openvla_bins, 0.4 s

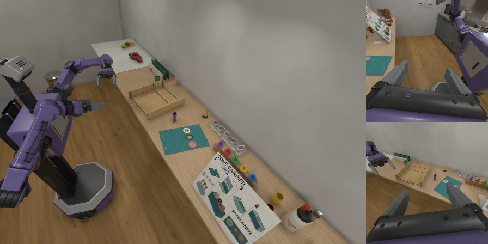R -442 -94 858, 48 -22 85, 87 25 -42, 94. L -532 -262 1189, 15 93 -34, -99 12 -12, 94. Base. Camera 1065, 7 -70 -71

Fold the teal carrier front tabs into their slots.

127 129 127 128 128 128 255 128 128 127 128 128 128 255 188 124 98
